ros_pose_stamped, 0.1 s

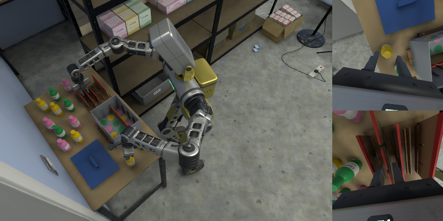R 585 -323 85, 0 0 -100, -95 -32 0, 26. L 458 216 160, 20 -4 -98, -19 -98 0, 48. Base. Camera 423 713 1295, -19 -49 -85, -92 38 -2
right_pose: {position: {x: 0.5846, y: -0.3234, z: 0.0850}, orientation: {x: -0.813, y: 0.582, z: 0.000, w: 0.002}}
right_gripper: {position: 0.0261}
left_pose: {position: {x: 0.4581, y: 0.2158, z: 0.1595}, orientation: {x: 0.990, y: -0.095, z: 0.104, w: 0.009}}
left_gripper: {position: 0.0482}
base: {forward: 0.0000, left: 0.0000, turn_left: 0.000}

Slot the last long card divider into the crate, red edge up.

right_pose: {position: {x: 0.5845, y: -0.3234, z: 0.0850}, orientation: {x: -0.813, y: 0.582, z: 0.000, w: 0.002}}
right_gripper: {position: 0.0001}
left_pose: {position: {x: 0.4580, y: 0.2158, z: 0.1595}, orientation: {x: 0.990, y: -0.095, z: 0.104, w: 0.009}}
base: {forward: -0.0002, left: 0.0000, turn_left: 0.000}
